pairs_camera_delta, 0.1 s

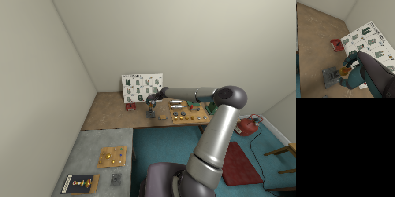R 26 58 861, 0 70 71, -74 -48 47, 41, tips 15 19 124, 24 74 125, 6 74 125, -10 40 66, -21 39 59. Base. Camera 1612, 0 -70 -71

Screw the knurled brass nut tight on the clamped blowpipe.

position x=+1 y=+1 z=+1 rotation rx=+0.0 ry=+0.1 rz=+0.1 grip=-11 thumb thumb_x=+1 thumb_y=+11 thumb_z=-2 index index_x=+0 index_y=-5 index_z=-1 middle middle_x=+0 middle_y=-5 middle_z=-2 ring ring_x=+0 ring_y=+1 ring_z=-2 little little_x=+0 little_y=+0 little_z=-1 | base forward=+0 left=+0 turn_left=+0.0
